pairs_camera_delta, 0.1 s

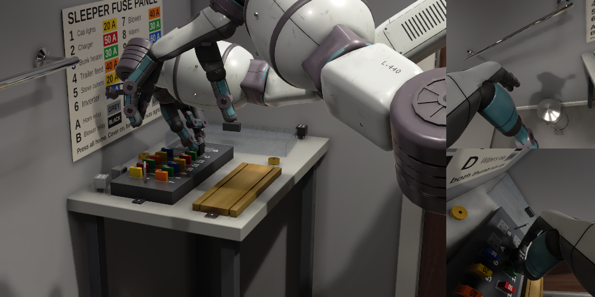R -62 -13 1717, 39 90 17, 40 -33 85, 10, tips 20 38 152, 23 82 155, 9 56 78. L -62 -56 1153, 0 95 31, 100 -1 0, 119, tips 21 13 152, 30 -130 154, 6 -130 154. Base. Camera 1408, -1 -95 -31

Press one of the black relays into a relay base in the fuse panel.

R: position x=+0 y=+1 z=+0 rotation rx=-0.2 ry=-0.1 rz=+0.1 grip=+1 thumb thumb_x=+0 thumb_y=-1 thumb_z=+0 index index_x=+0 index_y=+0 index_z=+0 middle middle_x=+0 middle_y=+0 middle_z=+0 | L: position x=+0 y=+0 z=+0 | base forward=+0 left=+0 turn_left=+0.0
